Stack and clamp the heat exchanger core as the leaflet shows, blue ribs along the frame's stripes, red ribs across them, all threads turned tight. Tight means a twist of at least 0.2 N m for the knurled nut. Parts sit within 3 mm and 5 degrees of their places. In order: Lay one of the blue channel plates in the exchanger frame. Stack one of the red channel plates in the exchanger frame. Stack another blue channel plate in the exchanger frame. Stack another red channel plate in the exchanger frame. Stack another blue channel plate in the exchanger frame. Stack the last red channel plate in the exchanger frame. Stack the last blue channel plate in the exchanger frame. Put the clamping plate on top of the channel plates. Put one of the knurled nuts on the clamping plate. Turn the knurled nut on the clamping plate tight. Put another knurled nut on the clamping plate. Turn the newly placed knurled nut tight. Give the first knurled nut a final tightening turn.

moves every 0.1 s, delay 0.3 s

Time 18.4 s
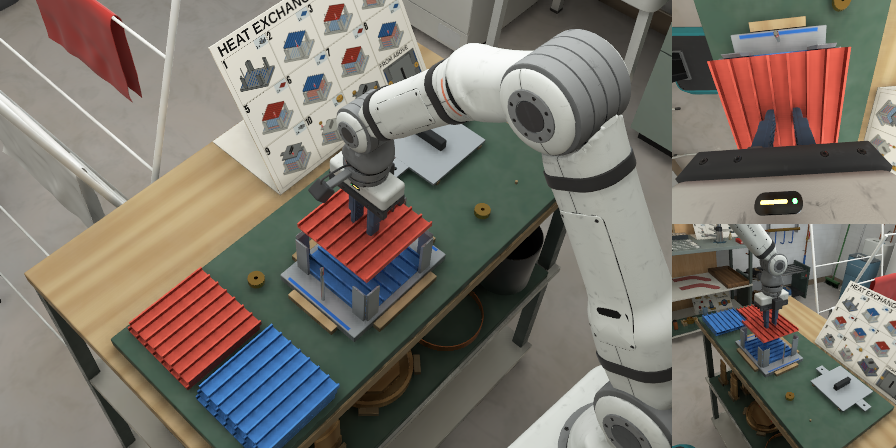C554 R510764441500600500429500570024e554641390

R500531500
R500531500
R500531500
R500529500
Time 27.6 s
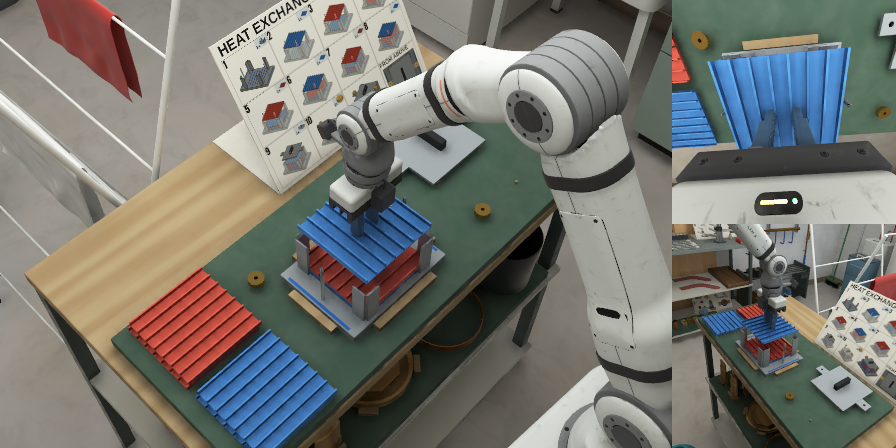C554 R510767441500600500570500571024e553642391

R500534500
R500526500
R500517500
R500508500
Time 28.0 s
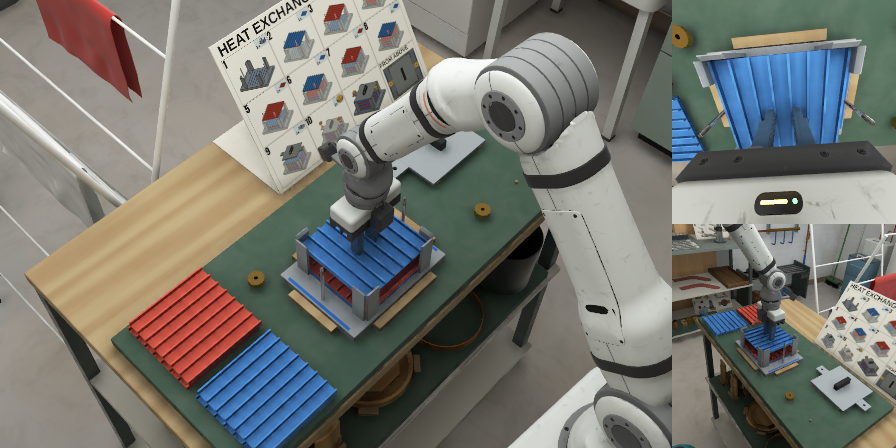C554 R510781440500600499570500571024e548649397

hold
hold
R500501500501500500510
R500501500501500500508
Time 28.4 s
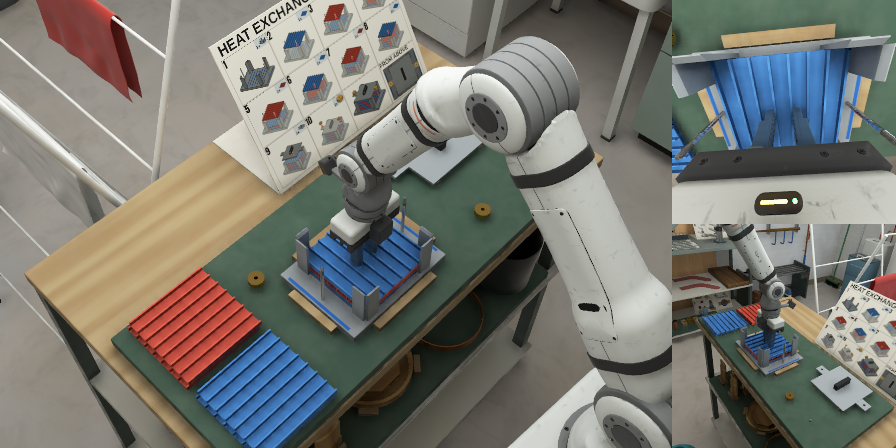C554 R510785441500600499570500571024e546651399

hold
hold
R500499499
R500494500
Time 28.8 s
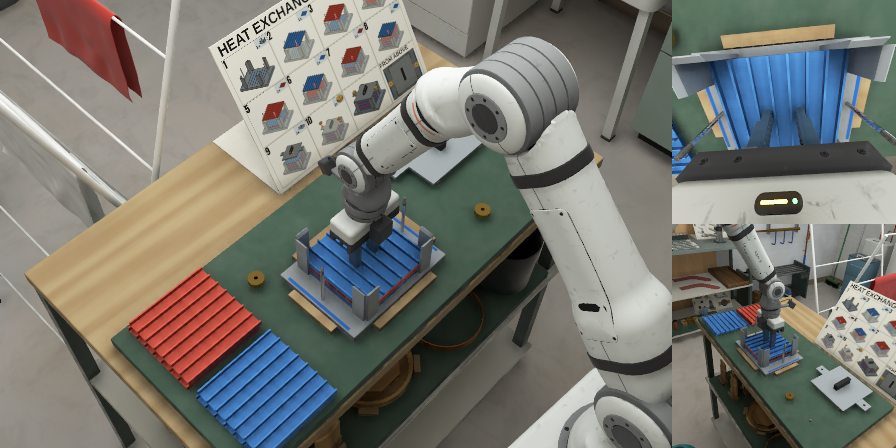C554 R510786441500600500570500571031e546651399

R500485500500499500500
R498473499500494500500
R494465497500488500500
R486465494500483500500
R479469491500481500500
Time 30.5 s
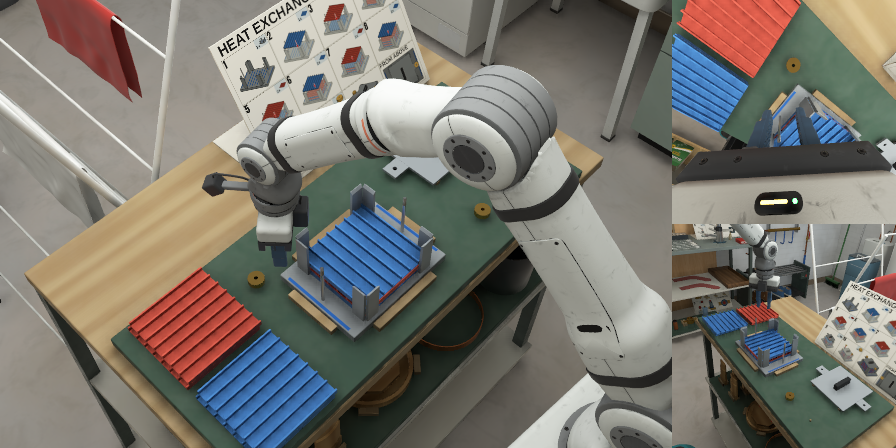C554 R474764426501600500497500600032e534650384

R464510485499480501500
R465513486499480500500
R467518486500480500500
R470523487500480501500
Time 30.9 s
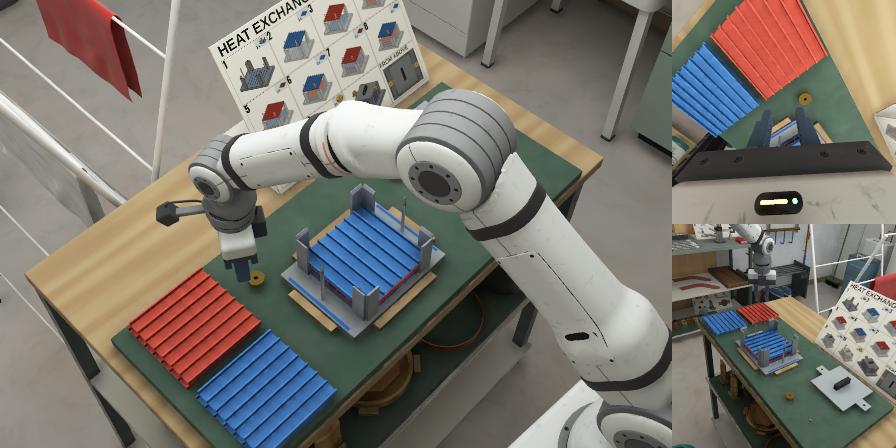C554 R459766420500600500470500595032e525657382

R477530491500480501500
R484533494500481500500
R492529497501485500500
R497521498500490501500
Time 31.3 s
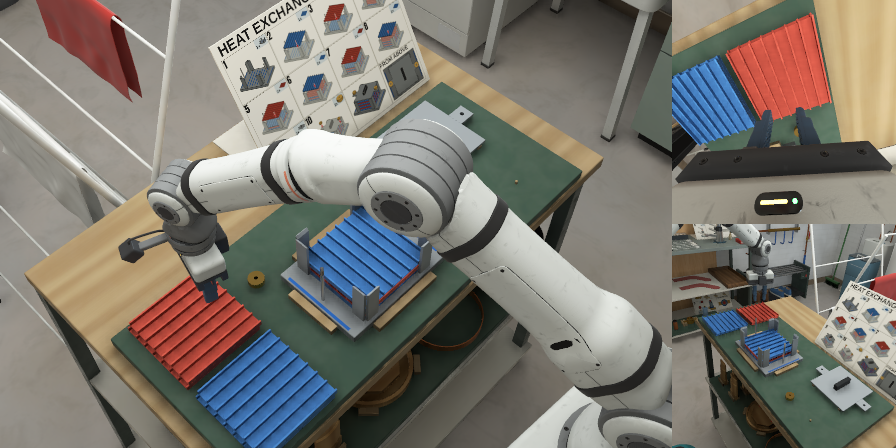C554 R447773416501600500447501585032e518664382

R500510499500495501500
hold
hold
hold
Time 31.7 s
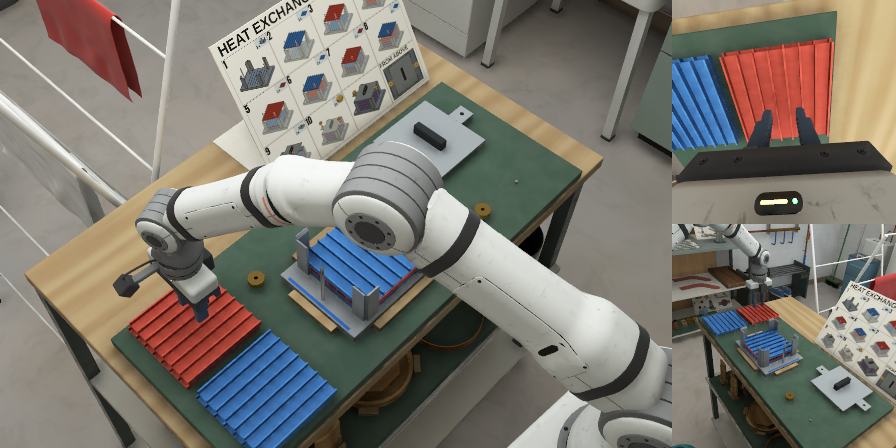C554 R443785414500600500430500571032e512673383

hold
R500500500
R500501500
R499504499
R498508498
R498512497
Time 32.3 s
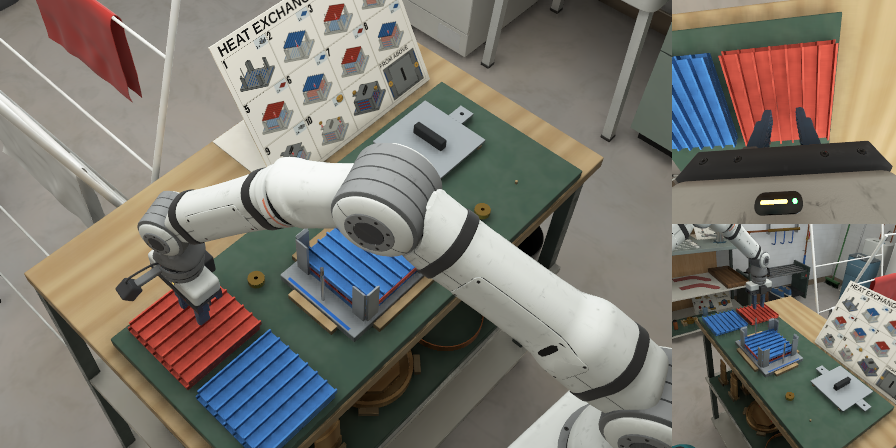C554 R443785414500600500429500571032e512673382

R499515497
R500515498
R500512499
R500506500
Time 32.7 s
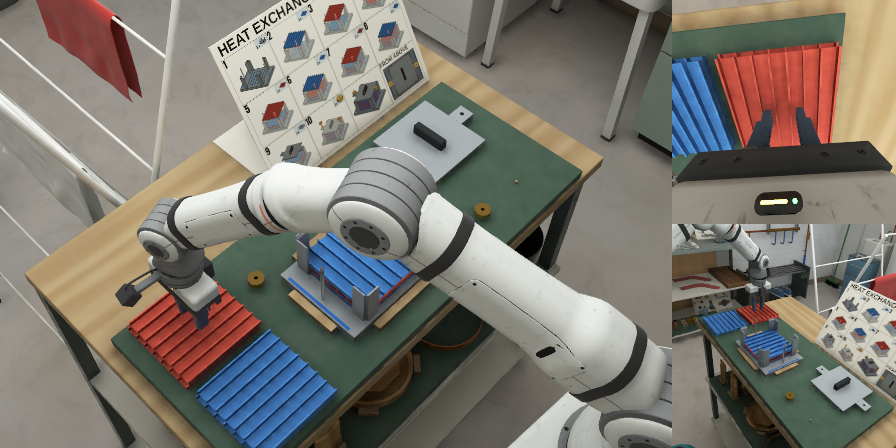C554 R442789413500600500429500571032e511674382

hold
hold
R500501500500499500482
hold
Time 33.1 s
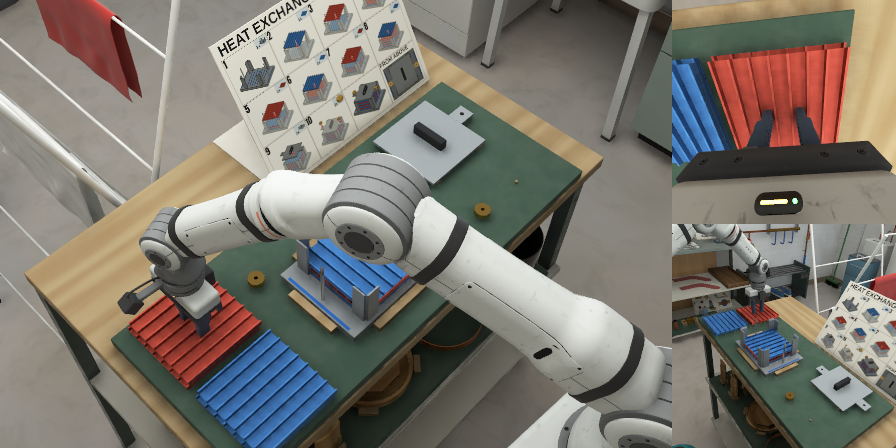C554 R442792413500600500429500571032e510677383

hold
hold
R500497500
R500490500
R502475501
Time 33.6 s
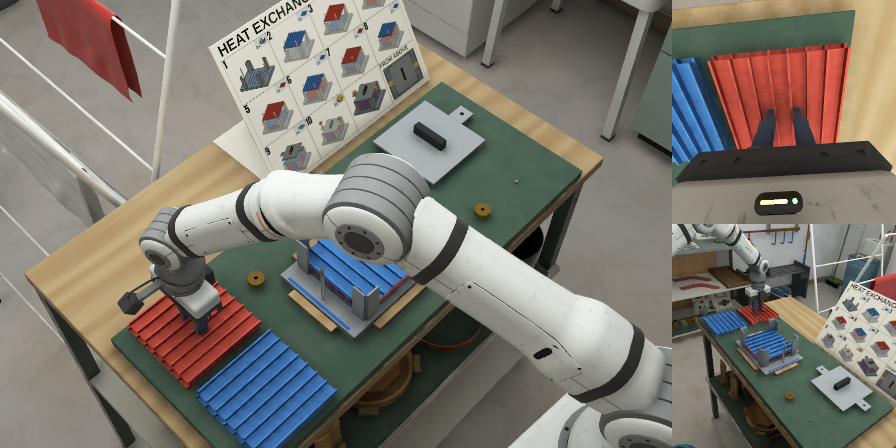C554 R442792413500600500429500570024e510677383

R506459502
R514450506
R525450511
R538459516
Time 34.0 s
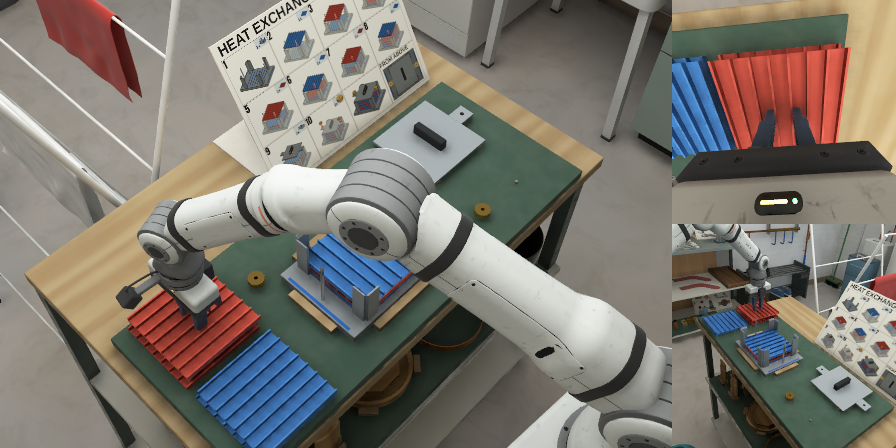C554 R443786413500600500429500570024e511675382

R547469520
R552480521
R554488523
R556494524
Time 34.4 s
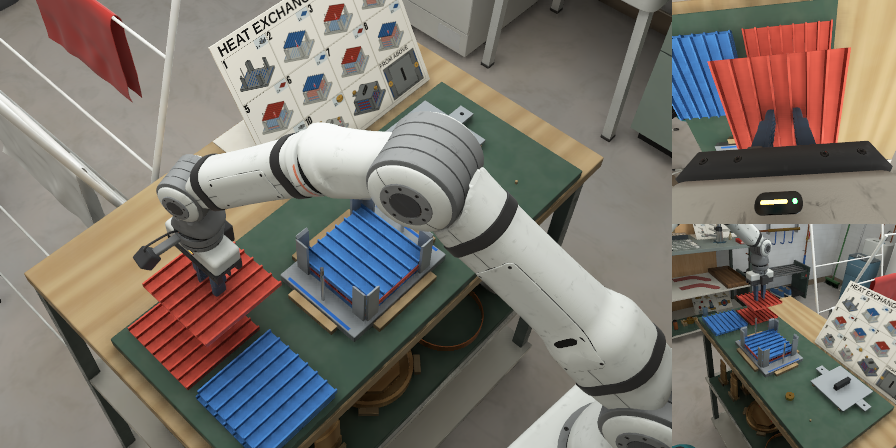C554 R456767419500600500429500570024e525657382

R557498524
R556500524
R556501523
R555501523
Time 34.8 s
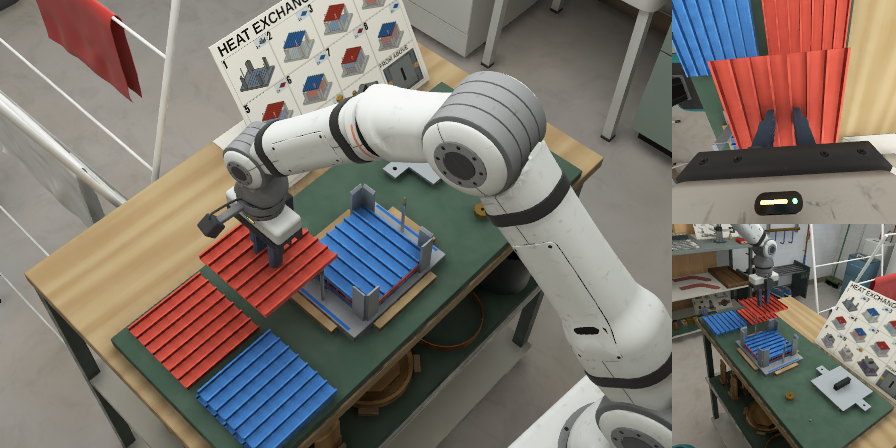C554 R476764427499600500429500570024e535649384

R554500522
R545500519
R532500514
R518500508
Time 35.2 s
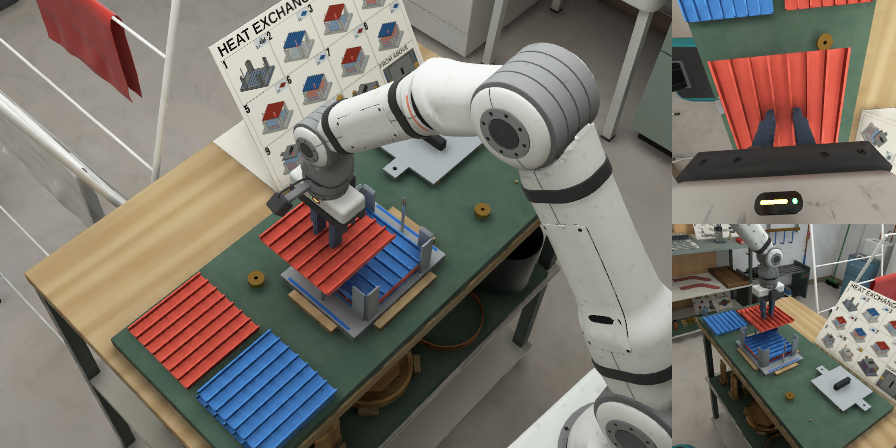C554 R501764437499600499429500570024e550642388

R507500503
hold
hold
hold
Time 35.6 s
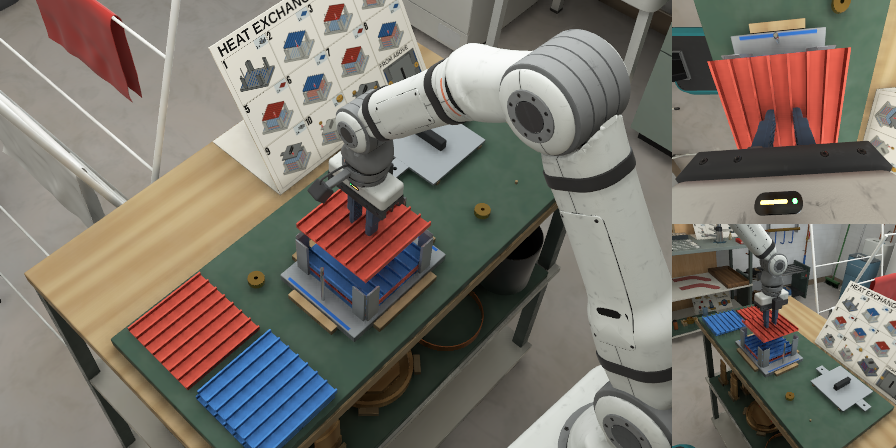C554 R510764441500600500429500570024e554641390

R500506500
R500513499
R500523499
R500528499
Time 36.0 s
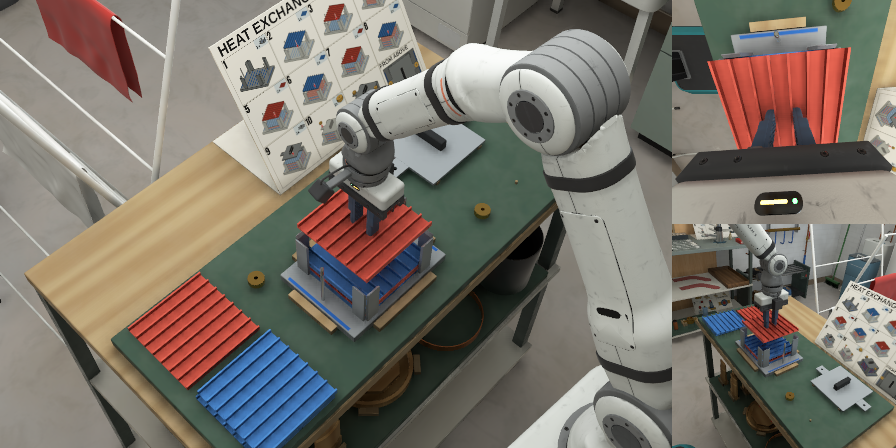C554 R510765441500600500429500570024e554641390

R500532500
R500530500
R500524500
R500515500
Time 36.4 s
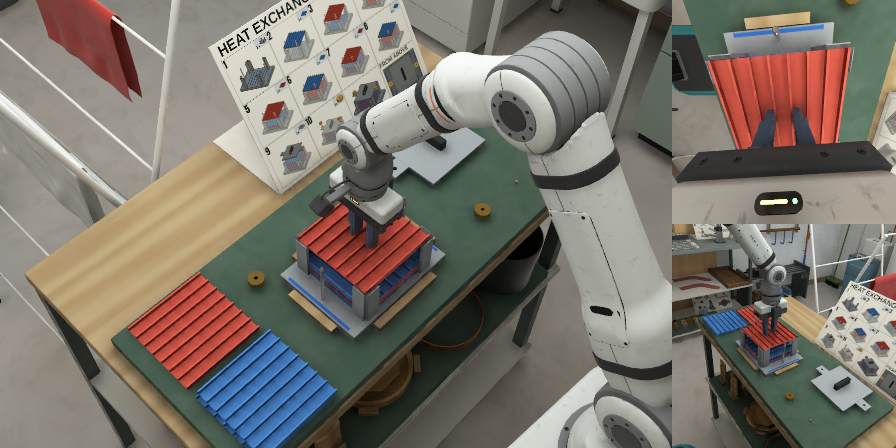C554 R510774441500600500429500570024e551645393

R500506500501500500500
hold
hold
hold
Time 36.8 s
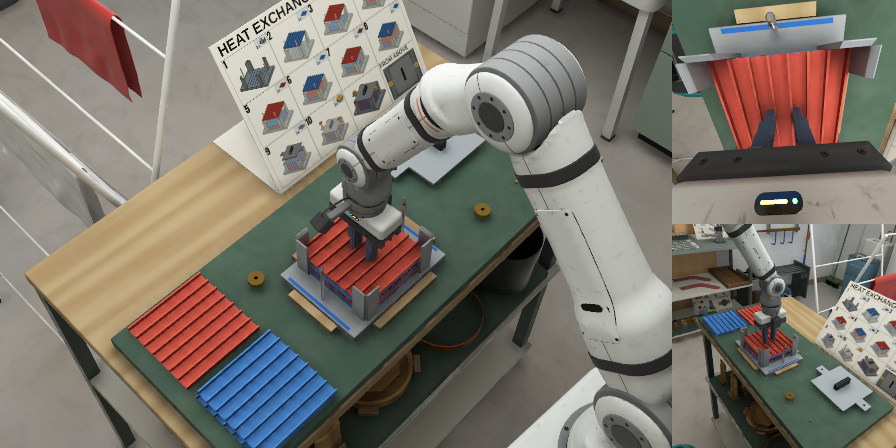C554 R510783441501600500429500570024e547650398

R500501500500501501510
R500501500500501501508
hold
hold
R500496500
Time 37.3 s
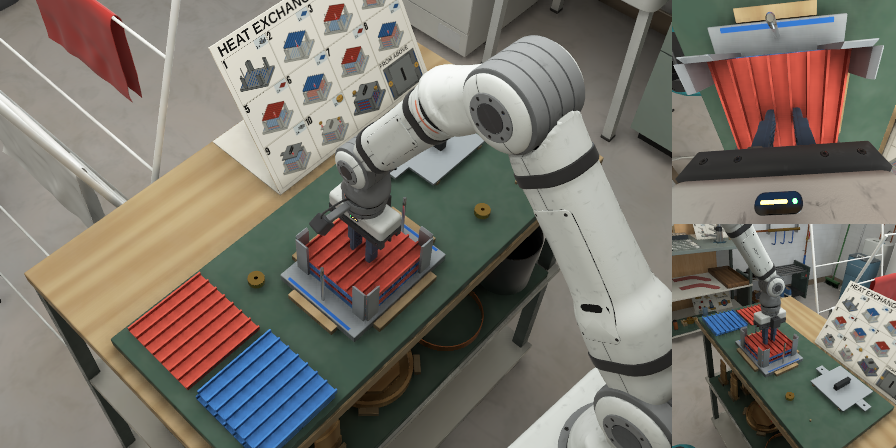C554 R510783441500600500429500570030e547650398

R500489500
R498476496
R494463489
R487459478
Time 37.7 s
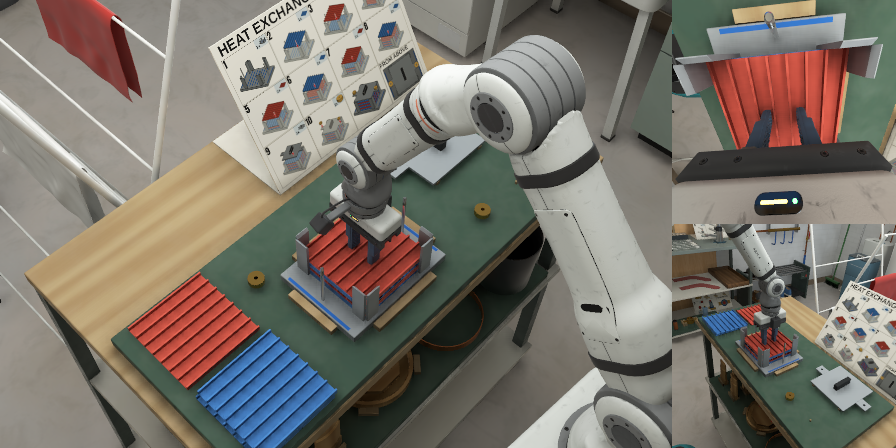C554 R510783441500600500429500571034e547650398

R479466466
R472478456
R468489450
R467496449499499500500
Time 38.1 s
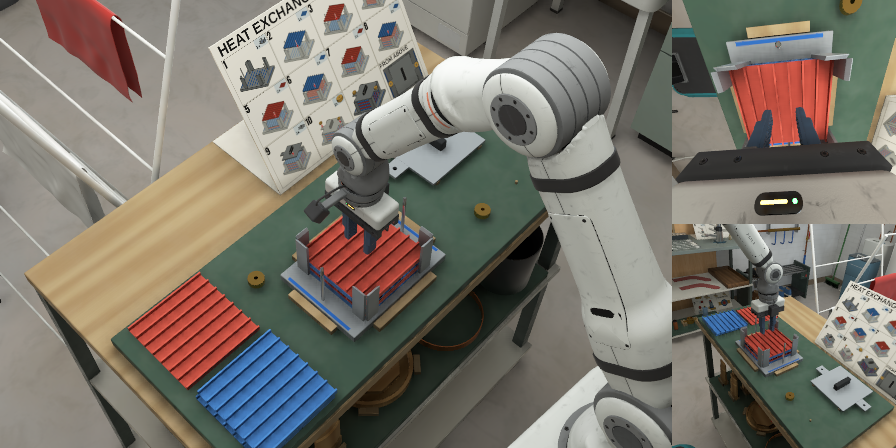C554 R507770437500600501429499571032e551643390

R468500449
R468502449
R468505449
R468512450
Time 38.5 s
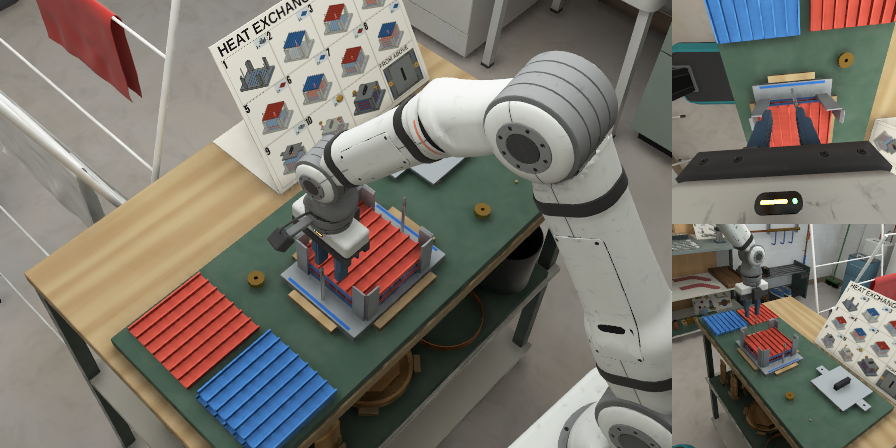C554 R493764416500600500429500570032e546639376

R470520453
R474530460
R480538469
R487539481
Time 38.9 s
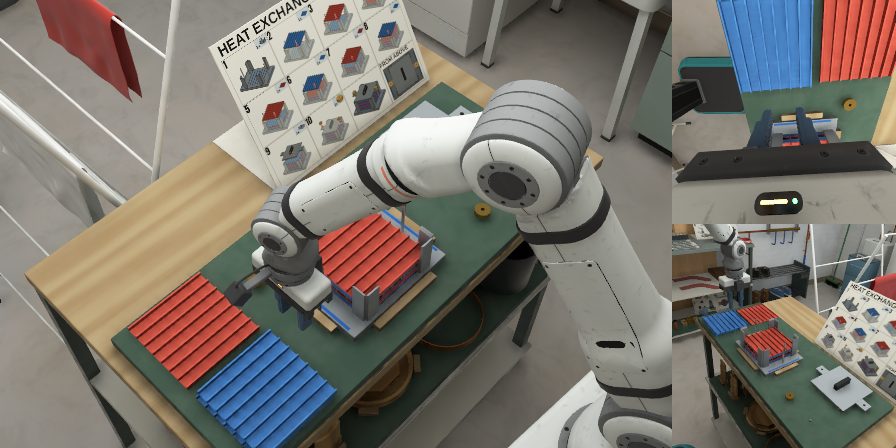C554 R482766398500600501429500570032e541640370

R494532491
R499519498
hold
hold
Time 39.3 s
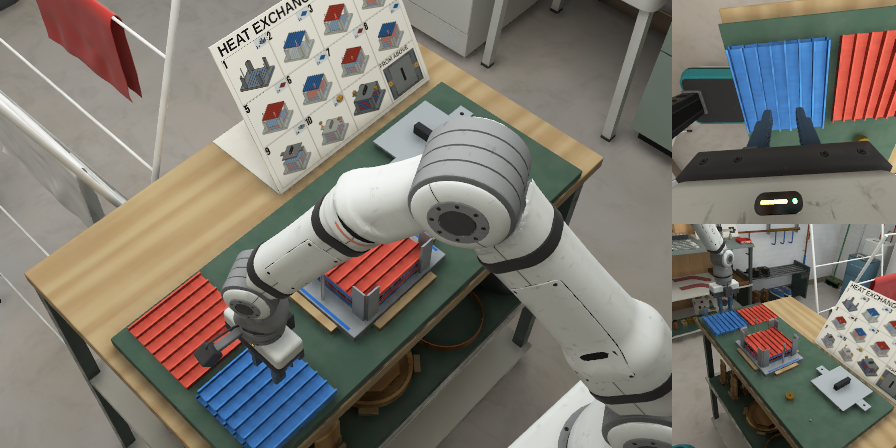C554 R474780385501600500429500570032e528648367

hold
R500500500
hold
R499504499
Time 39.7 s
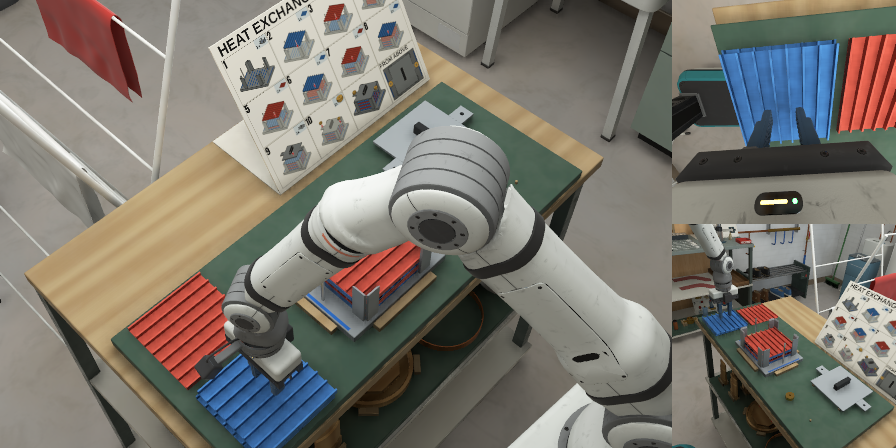C554 R474785384500600500429500570032e526650368

R498508497
R498513497
R498515497
R499514499
R499511499
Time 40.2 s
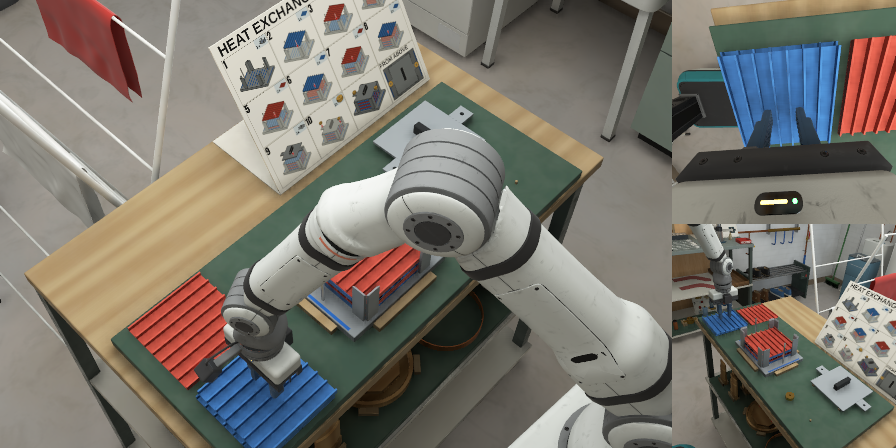C554 R473787384500600500429500570032e525651368

R500506500
R500502500
hold
hold
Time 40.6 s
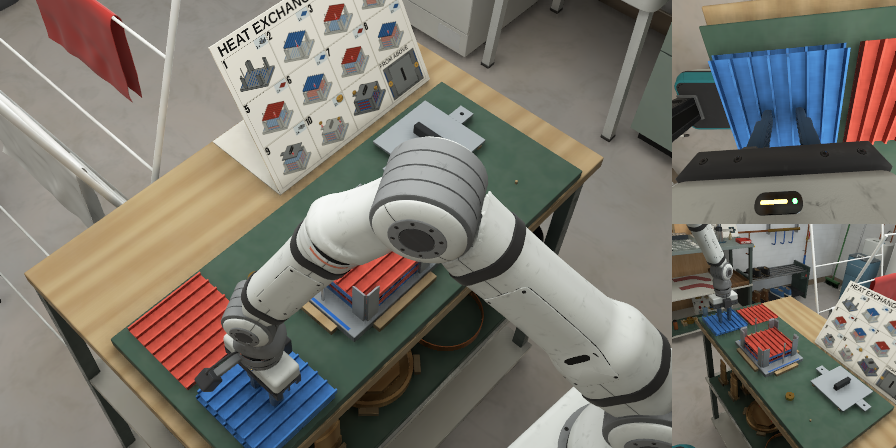C554 R473792383500600500429500570032e521655368

R500501500500501500482
hold
hold
hold
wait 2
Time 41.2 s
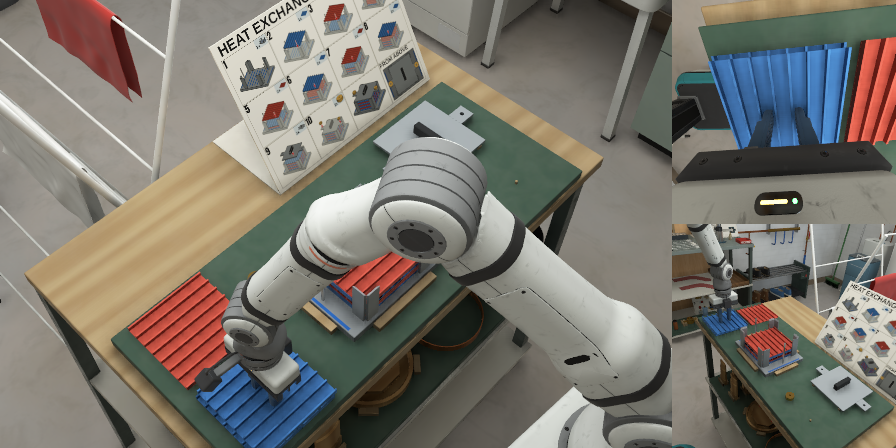C554 R473792383500600500429500571024e521655368

R500497500
R500491500
R500480500500504500500
R501470501500509500500
R503465503500515500500
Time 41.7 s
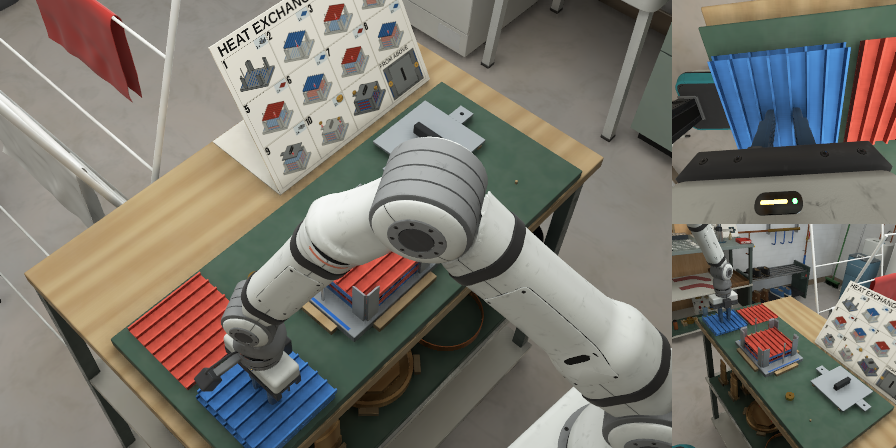C554 R473791383500600500429500571024e522654368

R505464506500518500500
R507465510500519500500
R509468515500520500500
R512473520500520500500
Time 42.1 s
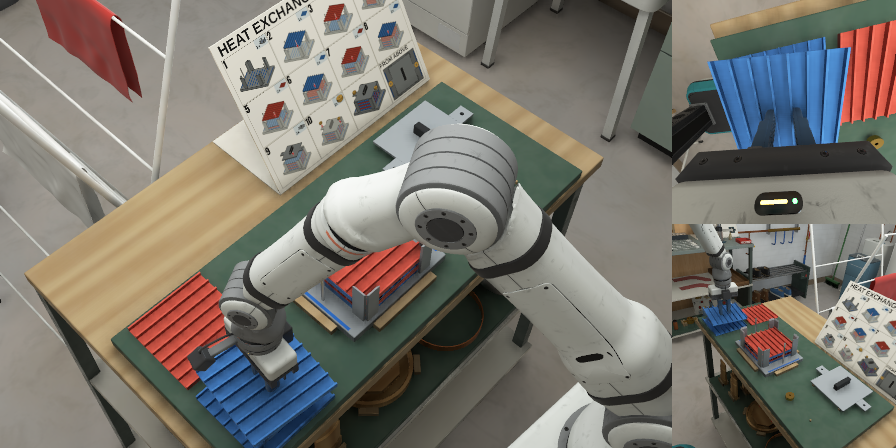C554 R473778384500600500443500582024e529647366

R515478524500520500500
R518483527500520500500
R519489529500520500500
R519494530500520500500
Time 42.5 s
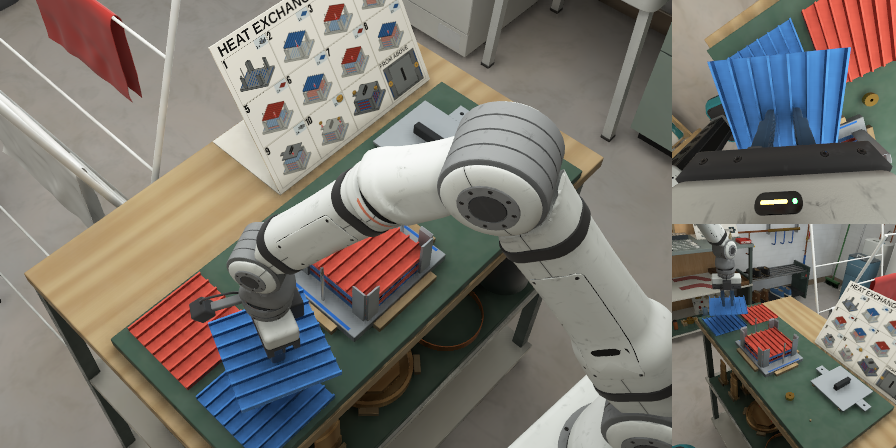C554 R478767392500600500468500595024e538641368

R519498531500520499500
R520499531500519499500
R520500531500519500500
R520500531500520500500
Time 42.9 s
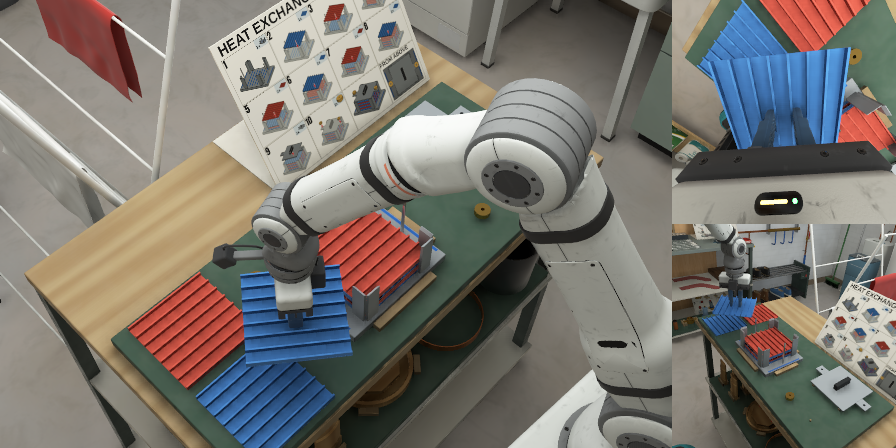C554 R486764404500600500495500600024e544639372

R520500531500520500500
R520500531500520500500
R520500531500520500500
R520500531501520500500
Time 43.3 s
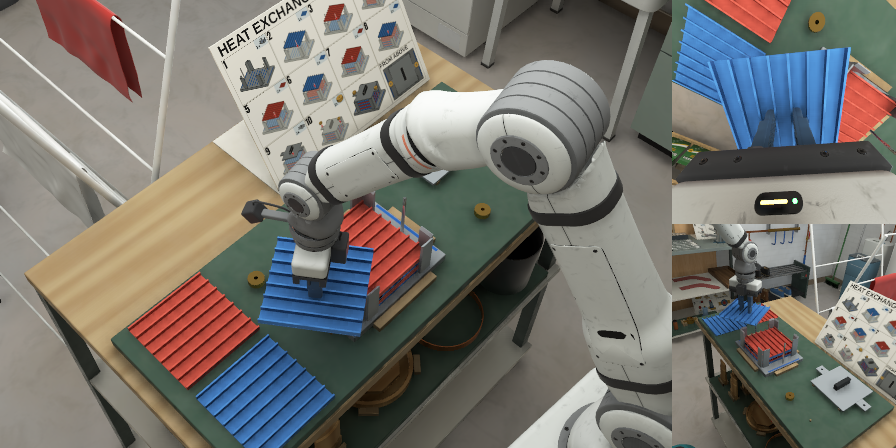C554 R493764414500600500519500598024e546639376

R519500531501519500500
R519501531500519500500
R520501531500520500500
R518501527500518500500
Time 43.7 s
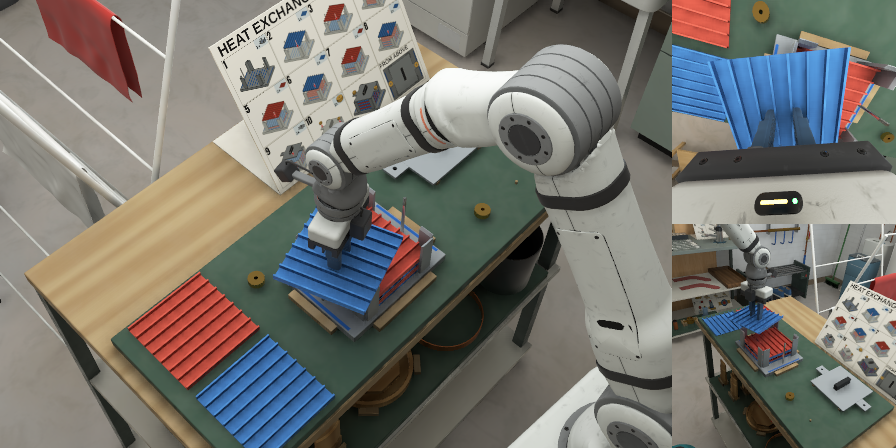C554 R501764427500600500546500589024e550639382

R514499521500513500500
R508499513500508500500
R504500506
hold
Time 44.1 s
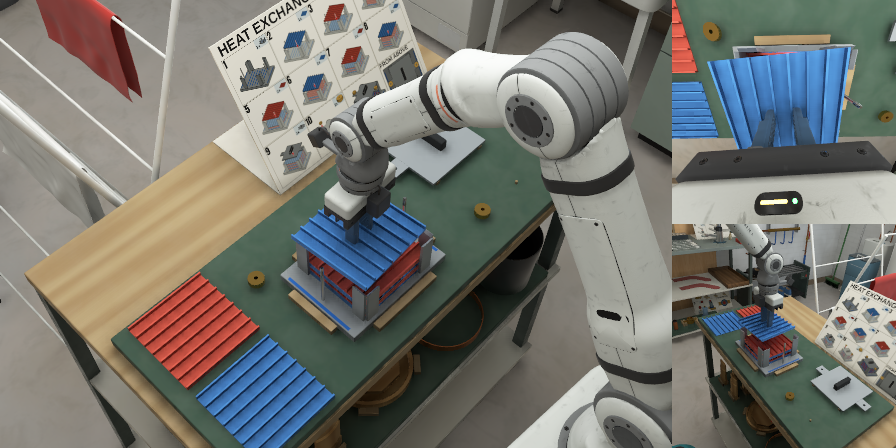C554 R509765439500600499568501573024e553641389

hold
hold
R500504500
R500510500
R500519499
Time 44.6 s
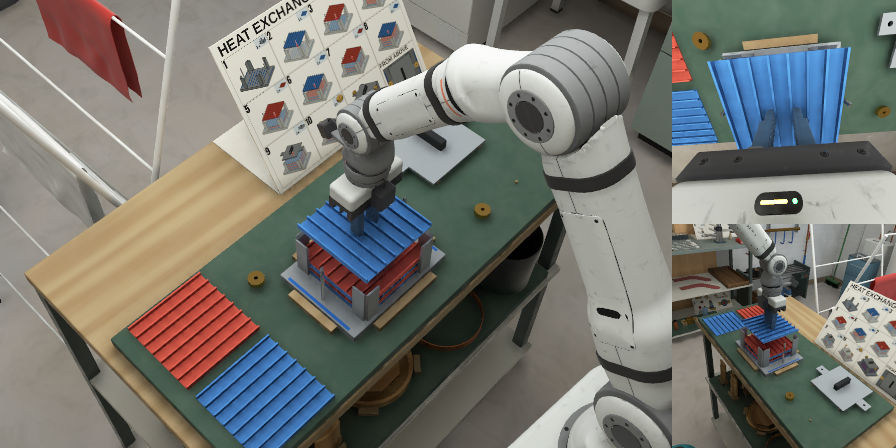C554 R510765441500600500570500571024e554641390

R500525499
R500528500
R501526500
R501520500
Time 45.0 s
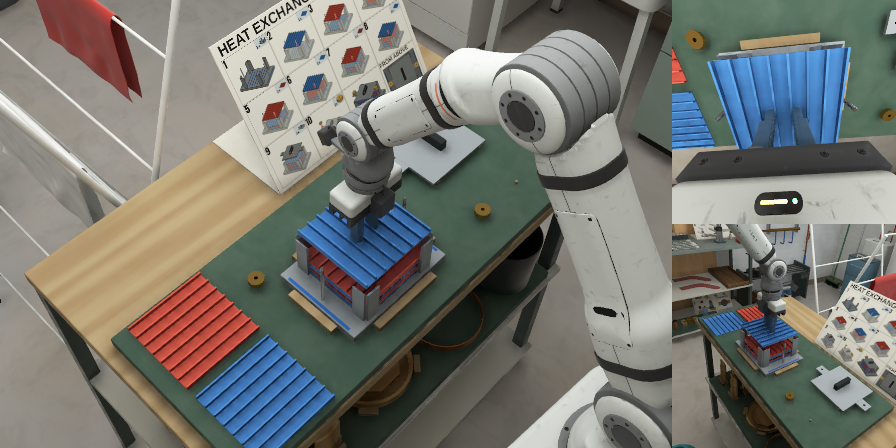C554 R510771440500600500570500571024e551644393

R500512500
R500505500
hold
hold
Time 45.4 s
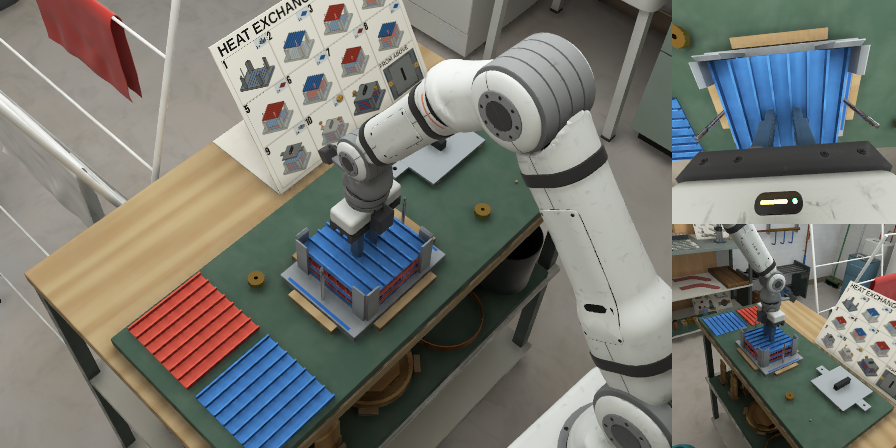C554 R510780441500600500570500571024e548648397

R499501500500500501510
R499501500500500501508
hold
hold
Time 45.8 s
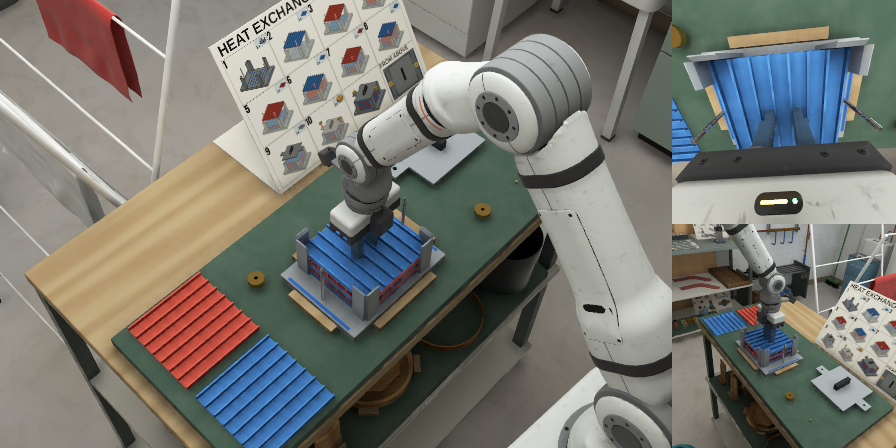C554 R510780441501600500570500571024e548648397

R500499499
R500493499500500500500
R499485499500498500500
R494476498500493500500
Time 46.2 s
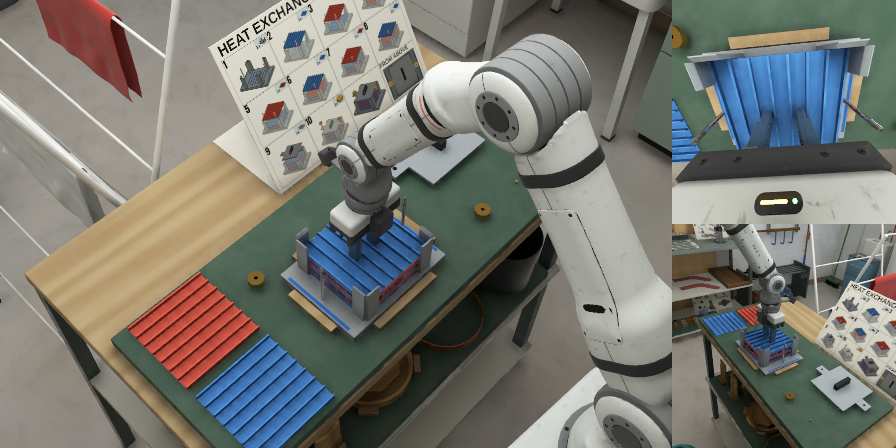C554 R510780441500600500570500571032e548648397

R487471494500488500500
R477473491500484500500
R471480487500481500500
R466486486500480500500
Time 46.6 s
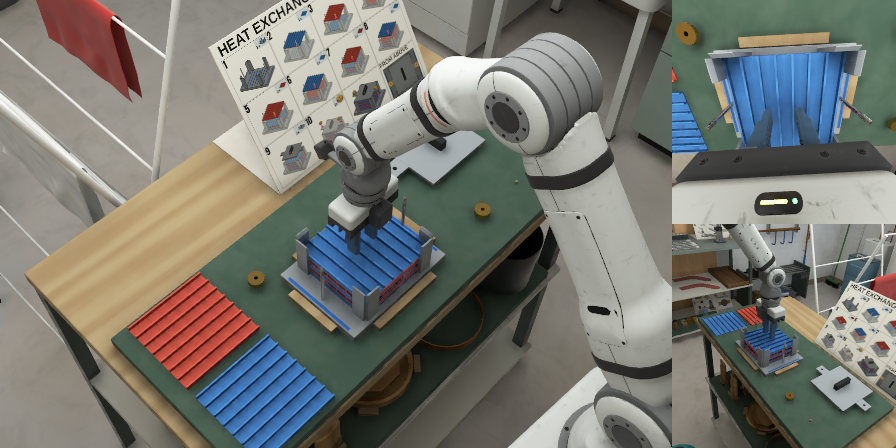C554 R508774440500600500566500575032e549646394

R465490485500480500500
R464493484500480500500
R463496485500480500500
R463498485500480500500
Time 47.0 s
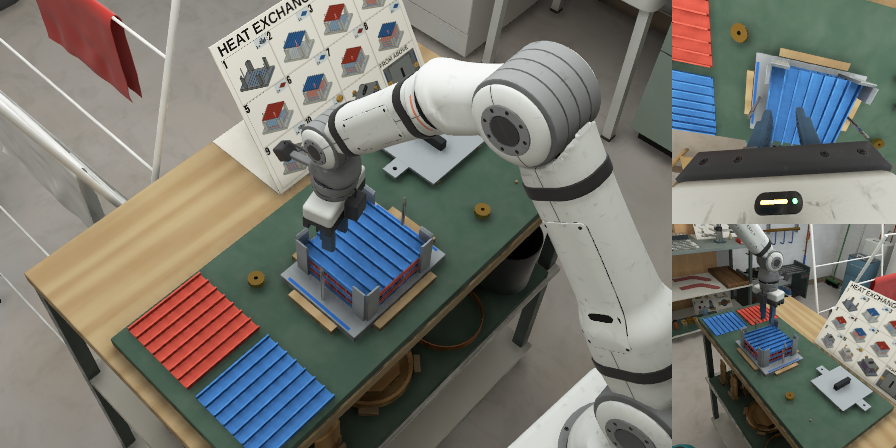C554 R496766435500600500544500590032e547644389

R463499485500480500500
R464499484500480500500
R464500484500481500500
R464502484500481501500
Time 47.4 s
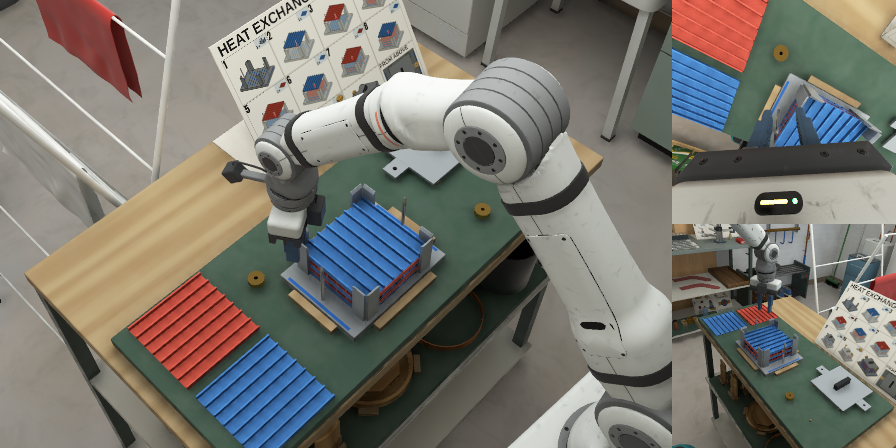C554 R480764429500600500514500599032e538647385

R463504485500480501500
R464506485500480500500
R464509485500480500500
R466513485500480500500
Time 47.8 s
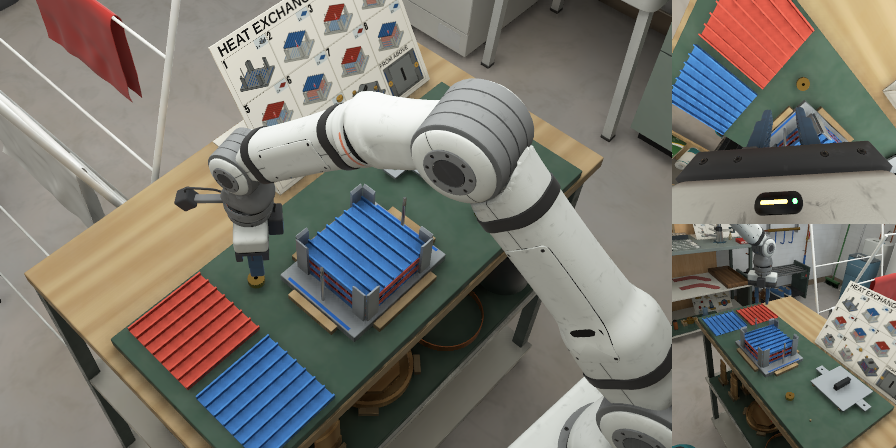C554 R467765423500600500490500600032e532651383

R467516486500480501500
R471521488500480501500
R475527490500480500500
R481532492500480500500
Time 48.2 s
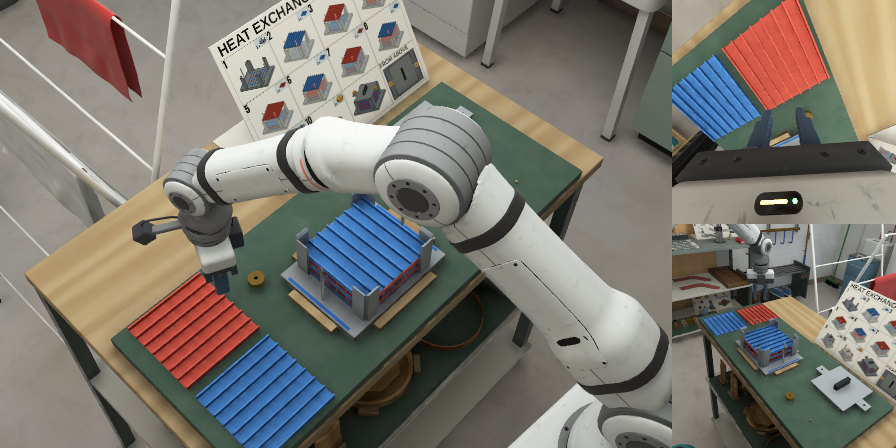C554 R453769417501600500463500593032e523658382

R487534494500481500500
R493529497500485501500
R497521499500490501500
R500511500500495501500
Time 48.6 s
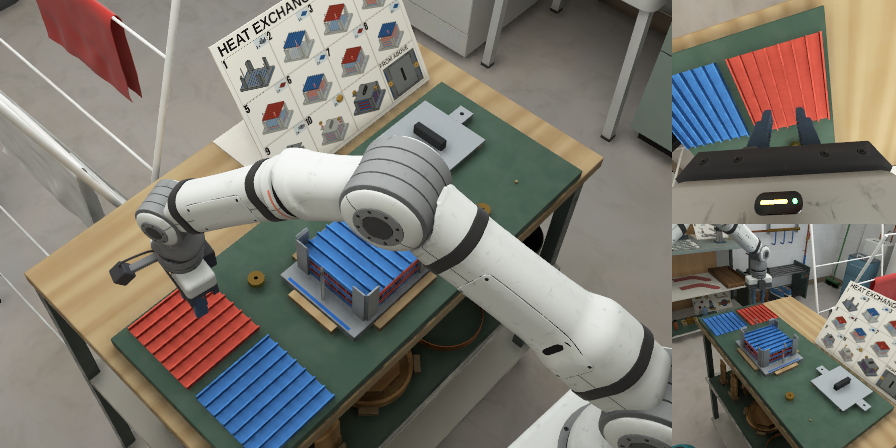C554 R443782413501600500436501577032e513671382

hold
hold
R500499500
hold
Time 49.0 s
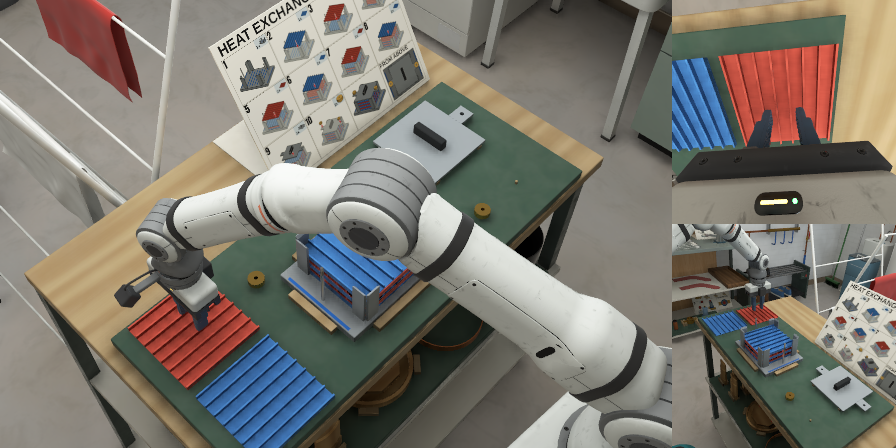C554 R442788413500600500429500570032e511674382

R499502499
R499505498
R498510497
R498513497
R499514498
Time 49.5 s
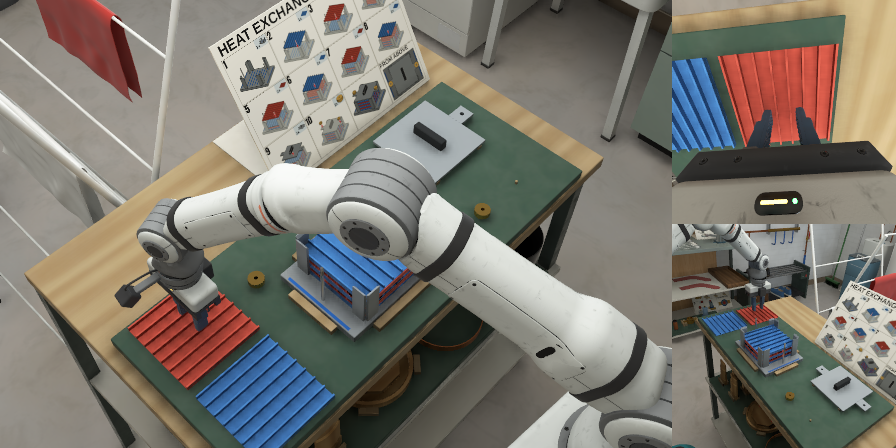C554 R442789413500600500429500570032e511675382

R500512499
R500509500
hold
hold
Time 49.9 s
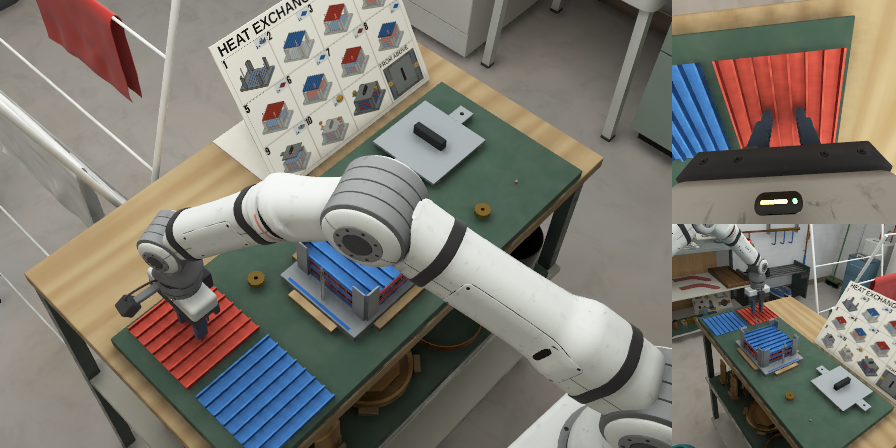C554 R441794412500600500429500570032e509678383

hold
R500500500500500500482
hold
hold
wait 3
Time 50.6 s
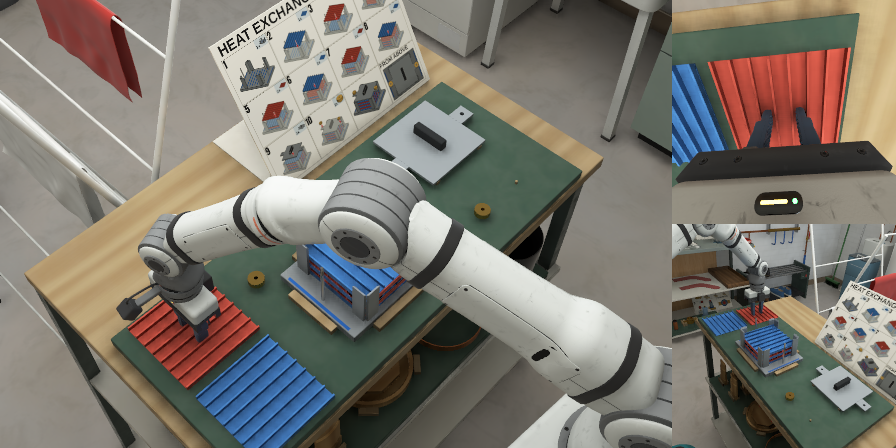C554 R441795412500600500429500570031e509679383

R500497500
R500490500
R501478501
R503463501
R509454504
